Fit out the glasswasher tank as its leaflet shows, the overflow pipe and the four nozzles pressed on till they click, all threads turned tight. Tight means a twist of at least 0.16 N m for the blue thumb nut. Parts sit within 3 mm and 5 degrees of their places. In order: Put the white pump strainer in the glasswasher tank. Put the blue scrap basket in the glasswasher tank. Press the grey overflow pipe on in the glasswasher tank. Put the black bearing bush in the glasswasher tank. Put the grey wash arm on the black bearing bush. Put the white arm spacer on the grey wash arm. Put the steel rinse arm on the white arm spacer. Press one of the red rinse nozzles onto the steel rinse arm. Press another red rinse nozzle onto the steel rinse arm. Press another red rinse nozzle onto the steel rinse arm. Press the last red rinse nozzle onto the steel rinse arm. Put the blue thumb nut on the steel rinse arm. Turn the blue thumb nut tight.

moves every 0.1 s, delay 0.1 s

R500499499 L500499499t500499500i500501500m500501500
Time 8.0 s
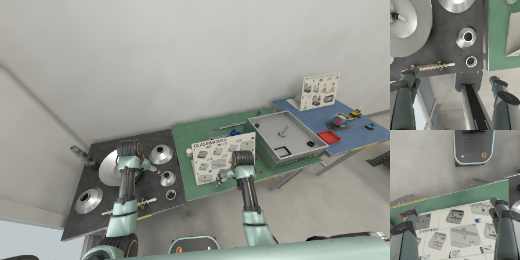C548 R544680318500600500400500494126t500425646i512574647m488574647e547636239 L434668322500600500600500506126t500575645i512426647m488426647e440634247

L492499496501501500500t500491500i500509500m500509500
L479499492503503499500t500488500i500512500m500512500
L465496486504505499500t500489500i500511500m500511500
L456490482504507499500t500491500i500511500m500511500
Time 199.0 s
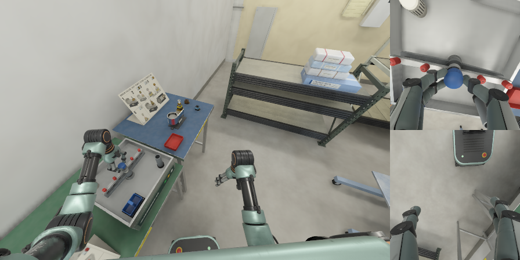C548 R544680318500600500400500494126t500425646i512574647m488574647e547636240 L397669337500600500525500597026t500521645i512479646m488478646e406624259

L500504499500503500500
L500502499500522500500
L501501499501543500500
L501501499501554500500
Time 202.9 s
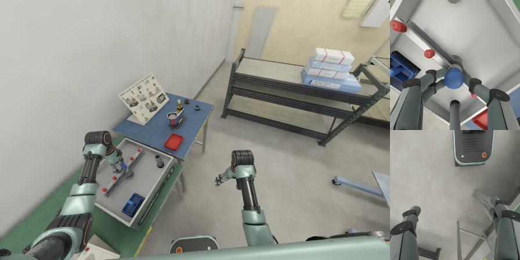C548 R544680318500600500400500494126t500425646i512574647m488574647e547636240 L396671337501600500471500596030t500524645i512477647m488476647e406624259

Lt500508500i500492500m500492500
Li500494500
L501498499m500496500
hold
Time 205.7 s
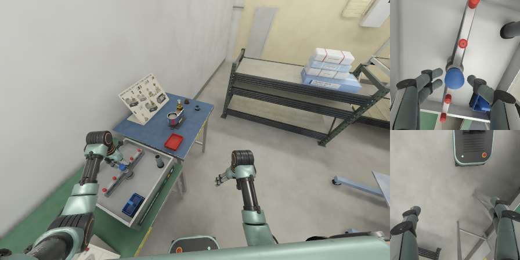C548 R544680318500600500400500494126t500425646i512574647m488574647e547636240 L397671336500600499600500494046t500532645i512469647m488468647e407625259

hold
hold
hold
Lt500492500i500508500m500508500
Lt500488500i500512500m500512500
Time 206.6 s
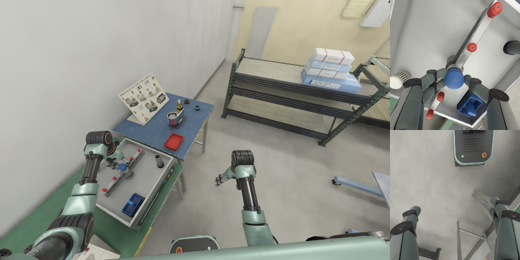C548 R544680318500600500400500494126t500425646i512574647m488574647e547636240 L397671336500600500600500504031t500524646i512477647m488476647e406625258

Lt500484494i500512496m500512496
hold
L501498499500512501500t500484495i500512497m500512497
L501498498500534501500
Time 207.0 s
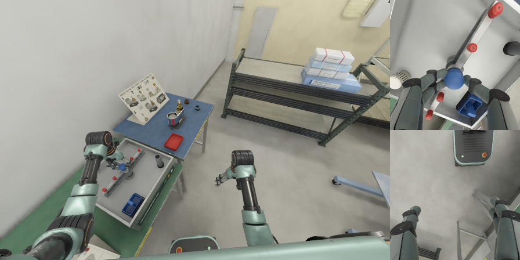C548 R544680318500600500400500494126t500425646i512574647m488574647e547636240 L397671336500600500600500498027t500523645i512479646m488478646e407625258

L500498498500549500500
L500498498500553500500i500512496
L500498498500554500500
L500499498500554500500
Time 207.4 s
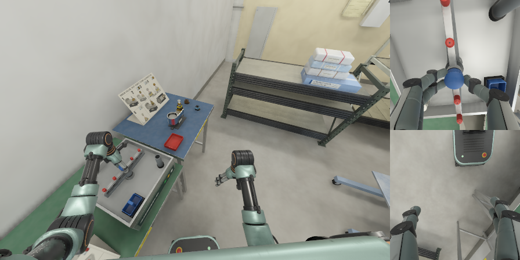C548 R544680318500600500400500494126t500425646i512574647m488574647e547636239 L397671336500600500577500437027t500522645i512479646m488478646e407625258

L499499498500554500500
L499498498500554500500
L499498499500554500500
L499499499500553500500
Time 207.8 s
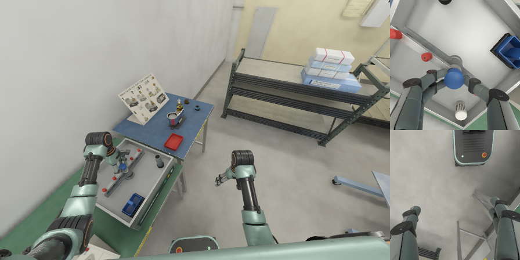C548 R544680318500600500400500494126t500425646i512574647m488574647e547636239 L397671336500600500508500400027t500522645i512478646m488478646e406625257

L499498499500554500500
L499498499500553500500
L499499499500554500500
L499499500501553500500
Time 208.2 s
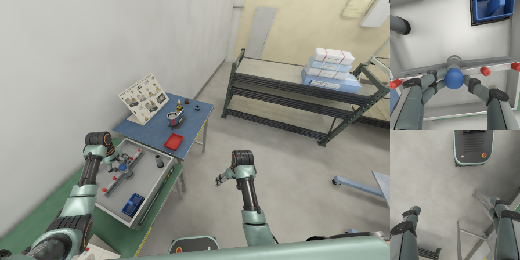C548 R544680318500600500400500494126t500425646i512574647m488574647e547636240 L396671336500600500426500433027t500522645i512478646m488478646e406625257

L499498500501554500500
L499498500500555500500
L499499500500555500500
L500499500500554500500
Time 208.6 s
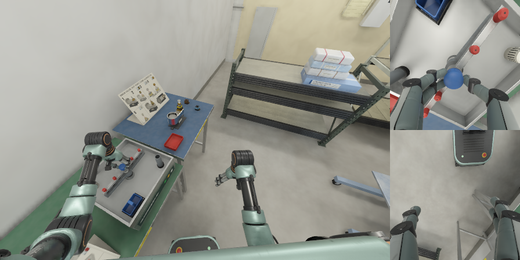C548 R544680318500600500400500494126t500425646i512574647m488574647e547636240 L396671336501600500400501507027t500522645i512478646m488477647e405625258

L500498500501553501500
L500499500501553500500
L501499500500553500500
L501498500500553500500
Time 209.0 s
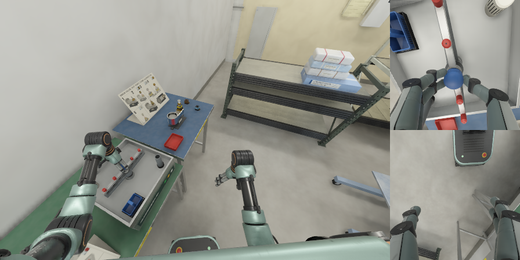C548 R544680318500600500400500494126t500425646i512574647m488574647e547636240 L396671336501600500436500577027t500522645i512478646m488477647e406624258

L501499500500541500500
L500499499500521500500
L500498499
hold
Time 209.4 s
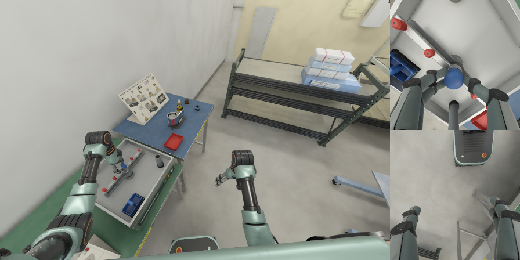C548 R544680318500600500400500494126t500425646i512574647m488574647e547636240 L396671337501600500469501595027t500522645i512478646m488477647e406624259

L500498499501500501500
hold
L500499499500500500500
hold
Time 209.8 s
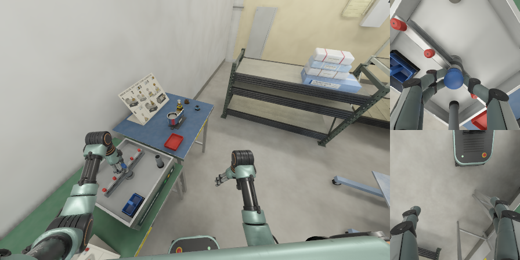C548 R544680318500600500400500494126t500425646i512574647m488574647e547636240 L396671337500600500469500595027t500522645i512478646m488477647e406625258

hold
Lt500493497i500506498m500507498
Lt500501500i500501500m500501500
Lt500502500i500499500m500499500
Lt500502500i500497500m500497500
Lt500503500i500496500m500496500
Lt500508500i500492500m500493500
Li500494500m500493500
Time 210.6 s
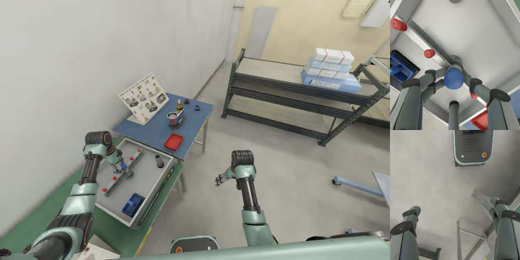C548 R544680318500600500400500494126t500425646i512574647m488574647e547636240 L396671337500600500469500595033t500525645i512475647m488474647e406624259

Lm500496500
Lm500499500
hold
L501498499500488500500
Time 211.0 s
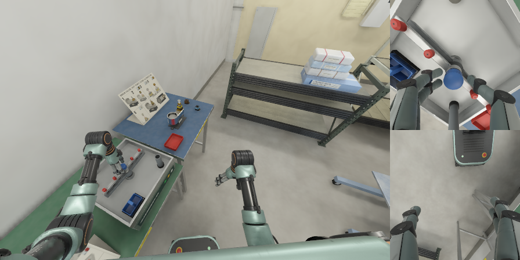C548 R544680318500600500400500494126t500425646i512574647m488574647e547636240 L396671337500600500469500595046t500532645i512469647m488468647e406624258

L500499499500467500500
L500499498500452500500
L500499498500447500500
L500498498500446500500
